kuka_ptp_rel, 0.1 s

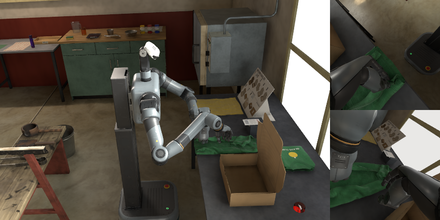R joints 6 52 -7 130 61 -73 -2, 505 -224 131, 5 4 -100, 75 66 6, 27, tips 17 25 124, 25 68 125, 6 69 124, -14 68 121. L joints 53 19 -70 106 57 -94 -6, 395 -72 29, 6 54 -84, 9 83 54, 0, tips 16 -36 125, 24 -51 125, 6 -50 126, -13 -47 121. Torso joints 633. Base. Camera 169 -1769 1210, 0 88 -48, 100 -2 -4

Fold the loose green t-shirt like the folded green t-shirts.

R: GRIP(26.8)
L: SET_thumb({thumb_x -2.0, thumb_y 21.0, thumb_z 8.0})
L: SET_index({index_x 2.0, index_y -17.0, index_z 5.0})
L: SET_middle({middle_x 0.0, middle_y -13.0, middle_z 2.0})
L: SET_ring({ring_x -1.0, ring_y -5.0, ring_z -1.0})
